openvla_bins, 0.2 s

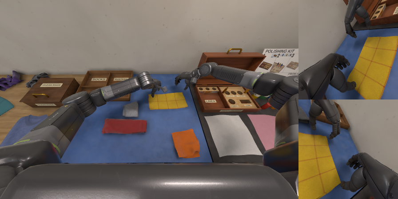R 231 -98 724, 1 58 82, -71 -57 41, 56, tips 15 11 124, 21 82 126, 4 83 125, -13 82 122, -27 83 109. L 44 -50 700, 0 57 82, -50 71 -50, 57, tips 15 -11 124, 21 -83 125, 4 -83 125, -13 -83 121, -27 -83 109. Base. Head 0 54. Camera 623, 0 -58 -82

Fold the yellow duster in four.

121 127 129 128 115 110 153 128 128 128 128 128 128 128 128 128 128 128 128 127 130 128 135 140 117 128 142 148 153 128 128 128 128 128 128 128 128 128 128 128 128 128 128 128 128 128 128 128 128
